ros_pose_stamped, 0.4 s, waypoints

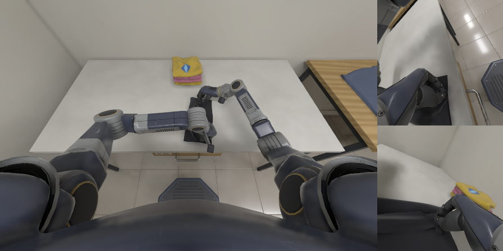R 604 -69 825, 0 37 -93, 56 77 31, 0, tips 19 45 124, 23 52 126, 7 44 123, -13 47 122, -28 49 109. L 357 -71 825, 0 31 -95, -37 89 29, 0, tips 15 -43 124, 20 -53 124, 5 -52 127, -13 -47 122, -27 -49 109. Base. Head 0 60. Camera 101 -1 1415, 50 0 -87, 0 -100 0
right_pose: {position: {x: 0.6044, y: -0.0688, z: 0.8246}, orientation: {x: -0.290, y: -0.938, z: -0.181, w: 0.057}}
right_gripper: {position: 0.0000}
right_thumb: {thumb_x: 0.0191, thumb_y: 0.0448, thumb_z: 0.1239}
right_index: {index_x: 0.0226, index_y: 0.0523, index_z: 0.1263}
right_middle: {middle_x: 0.0066, middle_y: 0.0439, middle_z: 0.1231}
right_ring: {ring_x: -0.0127, ring_y: 0.0471, ring_z: 0.1215}
right_little: {little_x: -0.0280, little_y: 0.0493, little_z: 0.1095}
left_pose: {position: {x: 0.3565, y: -0.0709, z: 0.8250}, orientation: {x: -0.185, y: 0.970, z: 0.153, w: 0.027}}
left_gripper: {position: 0.0000}
left_thumb: {thumb_x: 0.0147, thumb_y: -0.0425, thumb_z: 0.1241}
left_index: {index_x: 0.0205, index_y: -0.0530, index_z: 0.1244}
left_middle: {middle_x: 0.0049, middle_y: -0.0516, middle_z: 0.1266}
left_ring: {ring_x: -0.0131, ring_y: -0.0475, ring_z: 0.1215}
left_little: {little_x: -0.0271, little_y: -0.0487, little_z: 0.1095}
base: {forward: 0.0000, left: 0.0000, turn_left: 0.000}
head: {pan: -0.002, tilt: 1.048}

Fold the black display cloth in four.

right_pose: {position: {x: 0.6055, y: -0.0714, z: 0.8227}, orientation: {x: -0.291, y: -0.938, z: -0.181, w: 0.056}}
right_thumb: {thumb_x: 0.0195, thumb_y: 0.0768, thumb_z: 0.1060}
right_index: {index_x: 0.0182, index_y: 0.0280, index_z: 0.1146}
right_middle: {middle_x: 0.0054, middle_y: 0.0385, middle_z: 0.1198}
right_ring: {ring_x: -0.0126, ring_y: 0.0478, ring_z: 0.1216}
right_little: {little_x: -0.0275, little_y: 0.0502, little_z: 0.1094}
left_pose: {position: {x: 0.3547, y: -0.0740, z: 0.8211}, orientation: {x: -0.187, y: 0.970, z: 0.153, w: 0.027}}
left_thumb: {thumb_x: 0.0195, thumb_y: -0.0767, thumb_z: 0.1049}
left_index: {index_x: 0.0198, index_y: -0.0369, index_z: 0.1168}
left_middle: {middle_x: 0.0049, middle_y: -0.0386, middle_z: 0.1192}
left_ring: {ring_x: -0.0129, ring_y: -0.0475, ring_z: 0.1212}
left_little: {little_x: -0.0275, little_y: -0.0496, little_z: 0.1095}
head: {pan: 0.000, tilt: 1.046}
